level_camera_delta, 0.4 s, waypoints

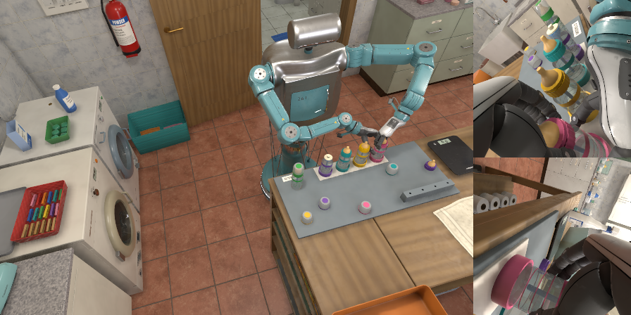R 581 1129 941, 36 47 -81, 91 1 41, 44, tips 15 17 124, 21 76 125, 4 75 125. L 580 1074 939, 1 100 0, 77 -1 63, 37, tips 17 -21 124, 23 -71 125, 4 -74 125. Base. Camera 2063, -7 76 64, 100 9 0

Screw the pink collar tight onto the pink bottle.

R500500501500500500485t505548480i499467489m501482494 L501501499500589501484t503455480i497530489m501517494 B500500500
